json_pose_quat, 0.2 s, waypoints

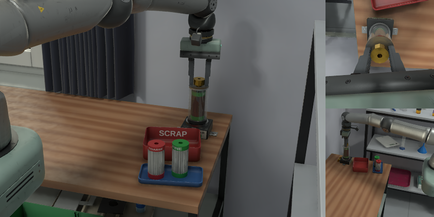R 741 -237 865, 0 0 -100, -15 99 0, 32. Base. Camera -535 -497 1336, 88 25 -40, 28 -96 2
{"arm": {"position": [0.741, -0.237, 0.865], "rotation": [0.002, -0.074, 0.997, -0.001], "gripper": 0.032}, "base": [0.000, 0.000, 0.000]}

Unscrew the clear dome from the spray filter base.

{"arm": {"position": [0.741, -0.238, 0.865], "rotation": [0.002, -0.297, 0.955, 0.000], "gripper": 0.000}}
